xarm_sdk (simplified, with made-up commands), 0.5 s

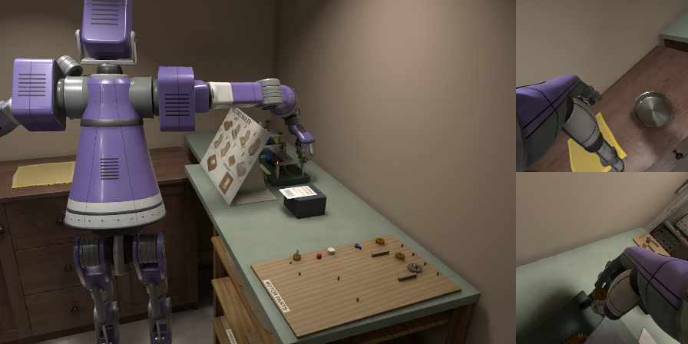R 295 -686 109, 1 0 -100, -82 -58 -1, 19, tips 15 30 124, 24 64 124, 7 65 124, -10 42 57. L 496 175 245, 0 0 -100, -100 0 0, 96, tips 15 12 123, 21 -106 124, 4 -106 125, -13 -107 122. Base. Camera -1251 -187 725, 90 -18 -39, -18 -98 4
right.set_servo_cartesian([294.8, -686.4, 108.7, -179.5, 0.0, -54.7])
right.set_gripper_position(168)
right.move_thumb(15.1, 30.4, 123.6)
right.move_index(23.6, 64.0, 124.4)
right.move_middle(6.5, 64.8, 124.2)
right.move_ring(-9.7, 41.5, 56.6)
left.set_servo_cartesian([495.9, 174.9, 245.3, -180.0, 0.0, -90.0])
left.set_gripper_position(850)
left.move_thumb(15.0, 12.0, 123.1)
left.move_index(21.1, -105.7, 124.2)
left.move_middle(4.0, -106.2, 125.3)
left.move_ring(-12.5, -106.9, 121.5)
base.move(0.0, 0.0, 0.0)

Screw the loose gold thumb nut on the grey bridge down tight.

right.set_servo_cartesian([293.8, -686.5, 109.5, -179.7, 0.0, -32.6])
right.set_gripper_position(194)
right.move_thumb(15.1, 29.4, 123.6)
right.move_index(23.6, 65.0, 124.4)
right.move_middle(6.5, 65.8, 124.2)
right.move_ring(-9.7, 41.5, 57.6)
left.set_servo_cartesian([495.6, 175.1, 245.3, -180.0, 0.0, -90.0])
